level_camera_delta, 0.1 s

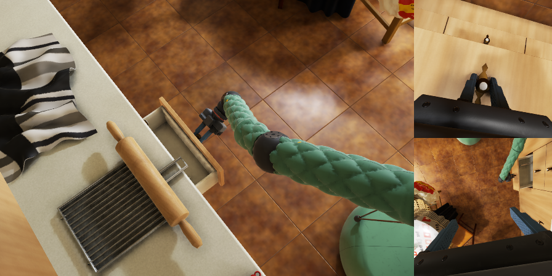R 194 462 903, 0 100 0, -79 0 -61, 110. L -132 1429 629, -70 48 -53, 61 0 -79, 28. Camera 1485, -6 91 40, 100 6 0

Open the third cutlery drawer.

R500500500500500500500 L548499538500500499472
